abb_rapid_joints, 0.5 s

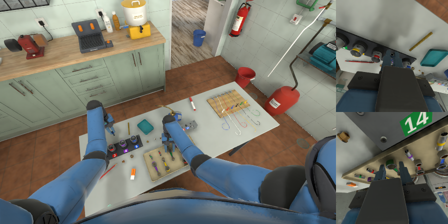R joints -20 18 61 10 -103 24, 409 -54 845, -44 3 -90, -6 -100 0, 40. L joints 13 27 65 3 -102 19, 546 311 921, -16 -10 -98, 52 -85 0, 11. Torso joints 810. Base. Camera 102 -8 1725, 57 -6 -82, -11 -99 0
T_ROB_R: MoveAbsJ [-20.1,18.4,60.8,10.4,-103.1,23.7], vmax, fine, tool0;
T_ROB_R: g_MoveTo 39.6;
T_ROB_L: MoveAbsJ [13.1,27.0,64.8,3.3,-102.2,18.8], vmax, fine, tool0;
T_ROB_L: g_MoveTo 10.7;
Set_torso [810.2];
Set_base [0.0,0.0,0.0];

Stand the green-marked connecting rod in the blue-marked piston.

T_ROB_R: MoveAbsJ [-20.1,18.5,60.0,10.3,-102.4,23.5], vmax, fine, tool0;
T_ROB_R: g_MoveTo 0.0;
T_ROB_L: g_MoveTo 0.3;
Set_base [0.1,0.0,0.0];
